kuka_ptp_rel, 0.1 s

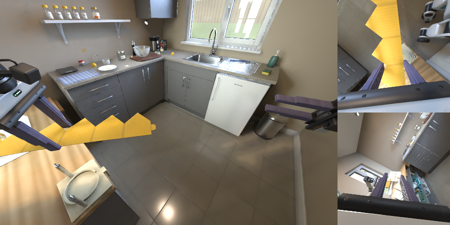R joints 85 86 -95 87 4 69 -31, 477 -319 375, 34 94 0, 32 -12 -94, 42. L joints 87 78 -55 126 103 -111 -26, 347 342 324, 14 0 -99, -96 -25 -14, 66. Torso joints 388. Base. Camera 155 6 587, 77 5 -64, 7 -100 0

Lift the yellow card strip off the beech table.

R: PTP_REL {A1 -0.08, A2 0.02, A3 -0.05, A4 0.05, A5 0.05, A6 -0.01, A7 -0.16}
L: PTP_REL {A1 2.62, A2 -4.36, A3 -2.60, A4 -0.77, A5 -0.51, A6 0.58, A7 9.43}
L: GRIP(63.2)
SET_torso({t1 1.0})
